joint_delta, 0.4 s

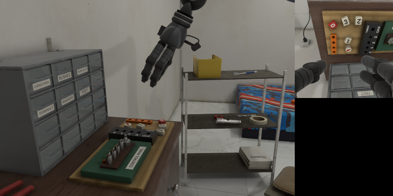R joints 124 44 -111 132 -73 -7 95, 685 -181 185, 46 4 -89, 12 99 11, 63, tips 0 -43 176, 15 42 178, -15 42 178. Torso joints 556. Base. Camera 555 579 343, 19 -94 -28, -98 -19 -4

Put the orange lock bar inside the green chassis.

R491493493487503502475499t500500500i500500500m500500500 B500500500
